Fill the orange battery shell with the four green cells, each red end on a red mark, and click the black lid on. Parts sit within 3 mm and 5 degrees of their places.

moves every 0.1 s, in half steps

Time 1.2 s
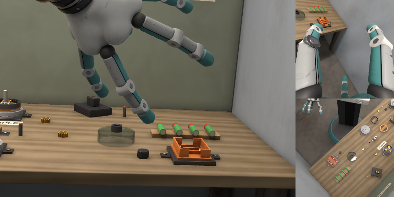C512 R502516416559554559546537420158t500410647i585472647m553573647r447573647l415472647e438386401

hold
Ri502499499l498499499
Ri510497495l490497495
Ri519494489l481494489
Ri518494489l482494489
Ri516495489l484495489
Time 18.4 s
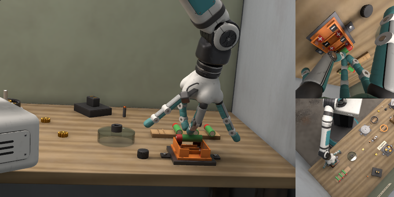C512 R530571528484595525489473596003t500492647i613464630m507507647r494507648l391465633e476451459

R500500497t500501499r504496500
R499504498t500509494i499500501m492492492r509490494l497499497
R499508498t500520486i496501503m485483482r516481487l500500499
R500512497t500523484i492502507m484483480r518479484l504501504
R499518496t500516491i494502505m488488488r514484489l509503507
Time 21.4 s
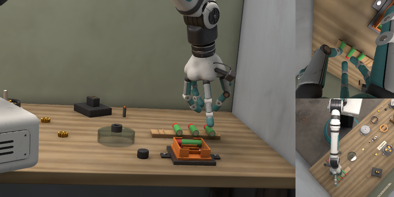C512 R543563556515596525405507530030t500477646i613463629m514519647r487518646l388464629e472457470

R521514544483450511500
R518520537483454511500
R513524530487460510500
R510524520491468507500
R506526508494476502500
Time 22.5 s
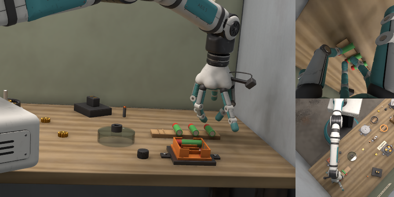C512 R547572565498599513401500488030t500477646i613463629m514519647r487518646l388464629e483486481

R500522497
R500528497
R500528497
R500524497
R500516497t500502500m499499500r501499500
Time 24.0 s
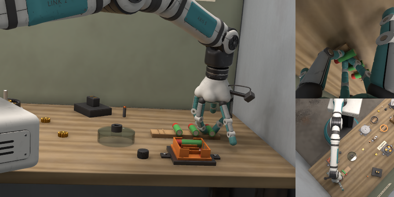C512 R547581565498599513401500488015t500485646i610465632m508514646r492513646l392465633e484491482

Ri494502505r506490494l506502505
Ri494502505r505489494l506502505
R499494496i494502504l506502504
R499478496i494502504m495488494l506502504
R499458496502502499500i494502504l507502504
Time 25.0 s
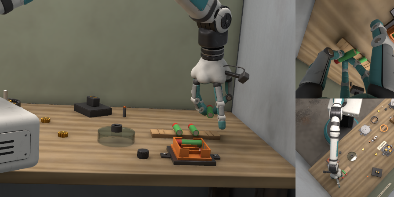C512 R545566560510597522401507514015t500485646i593470644m508513646r492513645l409470644e477466474

R478476449517550492500
R476484443516552498500i498501501l501501501
R475488438515554503500
R478494436512554509500
R477498437509554515500
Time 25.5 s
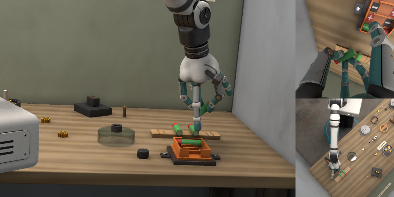C512 R539562545523593527420502560015t500485646i590471645m508513646r492513645l410471645e468448463

R478502439507552519500
R479504440507552522500i499500500m496487493r503489494l500500499
R479510440510550525500
R479514443511548527500
R484518449510546525500
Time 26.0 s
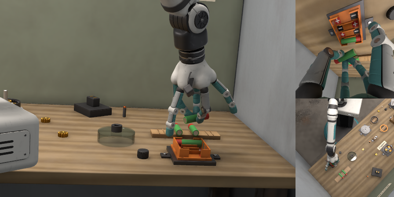C512 R533564529516595526460482590015t500485646i589471645m508513646r492513645l411471645e466442456

R487524460508542524500
R491528472508534517500
R495526484505522509500
R497518490504510505500m497487493r502489495l500500501
R499508496501504502500
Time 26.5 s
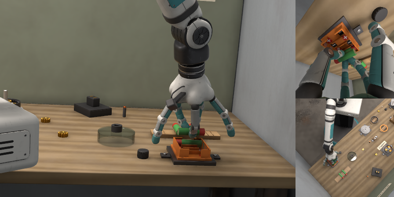C512 R530571523510595529488472595015t500485646i589471645m509513646r492513645l410471645e468442454

R500500497
hold
hold
R500502497
R499508498502504499500
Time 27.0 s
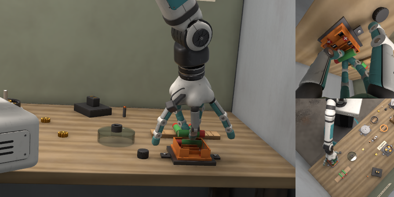C512 R530572523511595528489473596015t500485646i589471645m509513646r492513646l410471645e468443454

R499512498
R499514498
R500514497
R500512497
R499508496m498486493r501488494l500500499
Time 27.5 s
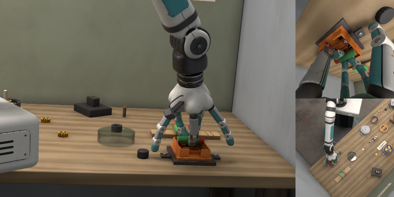C512 R530576523512595529490472596015t500485646i589471645m509513646r492513646l411471645e469444456

R499506496t500514492m496488494r503490495
Rt500507497m499494498r501495498
Rt500499500m501500500r500500501l499500500
Rr499500500
Rm501500500r499500500l500500501
Rt500499499m501500499r499500499
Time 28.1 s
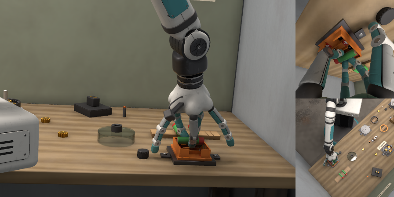C512 R530577523512595529490472596018t500483647i589471645m509514646r492514646l410471645e470445456

Rm501501499r499501499
R500500497t500496500m503503500r497503500
Rm503503500r496503500
hold
Rr499500500
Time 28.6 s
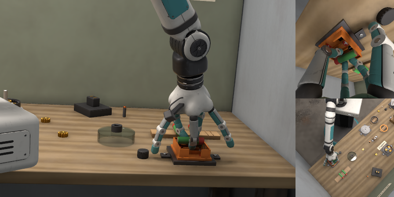C512 R530577523511595529490472596026t500479646i589471645m512517645r488517646l410471646e470445456

R499498498r501500500
Rm501502501
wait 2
R500488497t500502500i524492484m502501502r499499501l477492483
R500480497t500504500m499498501r501497501
R499476496t500504501
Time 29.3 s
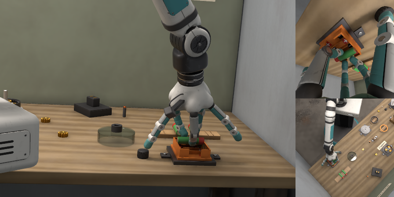C512 R530574523512595529490472596024t500481646i609464632m512517647r489516647l392465633e469444456

R499480496t500504500m497496500r503496500
R499484496t500505500m497496500r503496500
R500488497t500506500m497496500r503495500
R500490497t500505500m497496500r503495500
R499492496t500505500m497496500r503495500
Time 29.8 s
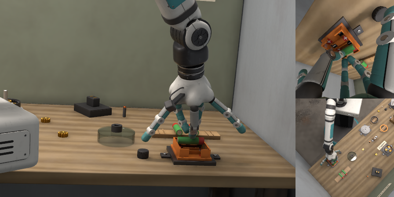C512 R530571523512595529490472596009t500489647i613463629m508511647r493510647l388464629e468442454

Rt500505500m497496500r503495500
Rt500505500m497495500r504494501
R499500498t500505499m496495499r505494501
R499504498m495494501
R500510497t500505497i499500500m495495498r506494497l500500501
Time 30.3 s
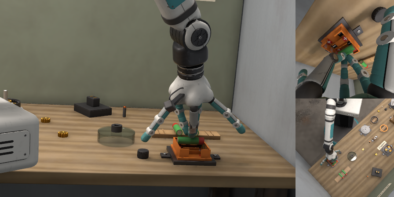C512 R530572523511595529490472596000t500494647i613463629m507506650r494505651l387463629e468442454

R500514497i497501503m496496496l502500502
R500516497t500508496i495502505m494495493r508492495l504501504
R500522497t500507497i495502504m494495495l506502505
R500528497i499500501
R499532496i500500499r507492495
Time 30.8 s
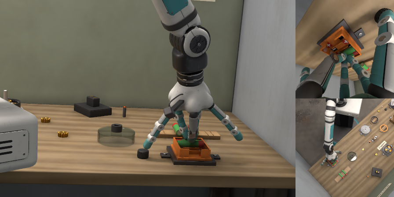C512 R530575522512595529490472595000t500495647i608465633m506508648r495506651l393465634e469444455

R498532497i499500500
R498528497
hold
hold
R497508500
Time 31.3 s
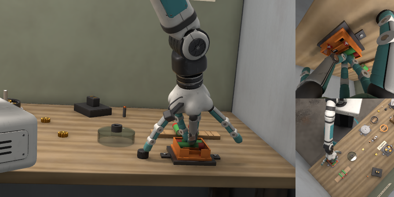C512 R530576522512595530490471595000t500496646i606465634m506509649r494507651l393465634e470444456

R497488500497504502500
R496462508495516504500t500499498i502500499m498497496r504496497l498500499
R496440518498530504500t500488501i504499497m503505498r498506498l496499497
R493442531501542504500t500483501i505499496m508512500r493513497l495498495
R490456543504550505500t500485501i504498496m506511500r492514499
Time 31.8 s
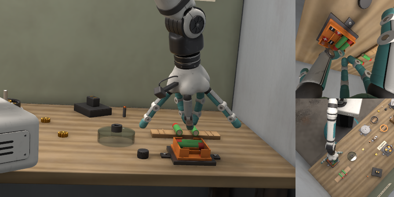C512 R529565527516596525516473595017t500482647i610464631m511514647r492511648l389464631e465441455

R492470552508554504500r493510498
R493480553514554505500t500497499m502503500
R492488555516554508500r499502499
R492492555517554512500i501500500
R493498553514552515500
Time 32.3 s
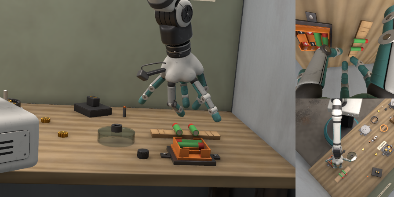C512 R527562543522594527561466571030t500477646i613463628m513519647r487518647l388463629e462443460

R493502553510550520500
R493506553503550523500
R495508552495548526500
R494512548487546525500
R495518542481544525500
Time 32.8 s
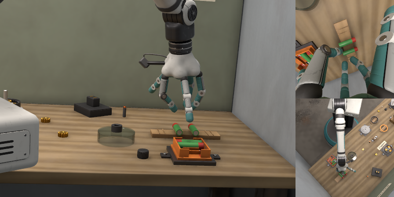C512 R526565557510598514592485536030t500477646i613463629m513519647r487518647l388463629e466454472

R497522535480540520500
R500526526481536517500
R498526514486526511500
R498524504492516506500
R499512498
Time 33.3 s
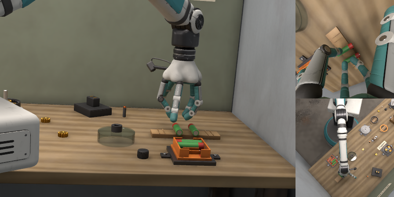C512 R525572562500600499599500512030t500477646i613463629m513519647r487518647l388463629e471472483

hold
hold
hold
hold
R500510500506500501500
R500522500508500501500
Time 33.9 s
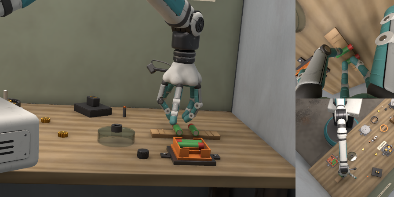C512 R525574563500600502599500512030t500477646i613463629m513519647r487518647l388463629e472473483

R500528497
R499528496
R500524497
R500518497t500501500m499498500r501499500
R500510497t500504500m497496500r503496500
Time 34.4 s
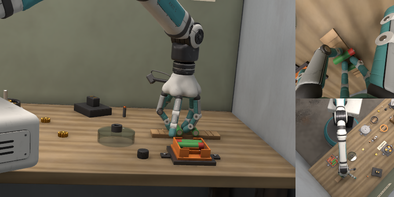C512 R525581563499600503599500512028t500478646i613463629m513518647r487518647l388463629e473475484

Rt500504500m497496500
Rt500504500m497495500r503496500
Rt500504500m497495500r503496500
Rt500504500m497495500r503496500
Rt500501500m499498499r501499499
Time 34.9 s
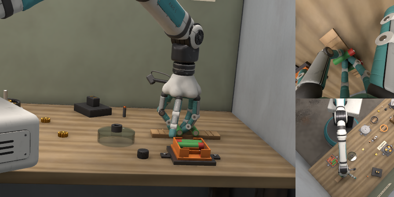C512 R525581563500600503599500512018t500482647i613463629m510513648r491513648l388463629e473476484

Rt500506497i499501501m496495496r503495497l500500501
R499500496t500512493i496502504m493491493r506491494l502501503
Rt500516491i493502506m492488492r507489493l506502505
Rt500515491l506502505
Ri494502505r506489493l506502505
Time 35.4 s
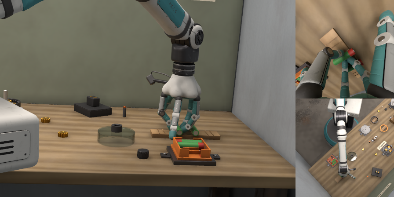C512 R525581563500600503599500512014t500484646i607465635m507512646r492512646l393465634e473475484

Ri494502505m495488493l506502505
R499494498i494502505l506502505
R499476498l506502504
R499456496502498499500l506502504
R500442487508486497500r505489493l506502504
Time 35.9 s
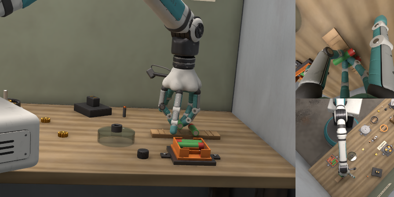C512 R525575562500600504599499514014t500484646i600467640m508512646r492512646l402468640e472473483

R503436478514472492500l506502504
R503442465518462484500
R505458454520458477500
R504472446516454472500
R506478442511452471500t500515491m496488494r504489494
